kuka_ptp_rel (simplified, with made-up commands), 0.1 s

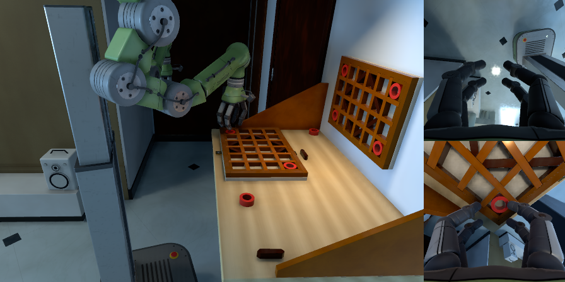R joints -28 -37 90 60 120 151 -63, 378 -27 58, -3 4 -100, -87 -49 1, 45, tips 18 -31 146, 18 31 147, -18 31 147, -18 -31 147. L joints 67 -44 84 77 72 -161 84, 202 474 61, 1 1 -100, -18 -98 -1, 30, tips 18 23 147, 18 -23 147, -18 -23 147, -18 23 147. Torso joints 836. Base. Camera 13 -945 445, 27 86 -43, 96 -29 1

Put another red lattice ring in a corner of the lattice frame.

R: PTP_REL {A1 0.06, A2 -0.04, A3 0.01, A4 0.03, A5 0.03, A6 -0.01, A7 -0.04}
R: GRIP(45.5)
L: PTP_REL {A1 -0.04, A2 -0.09, A3 0.04, A4 0.07, A5 0.00, A6 -0.01, A7 0.04}
L: GRIP(29.8)
SET_base({forward 7.1, left 19.8, turn_left 0.00})
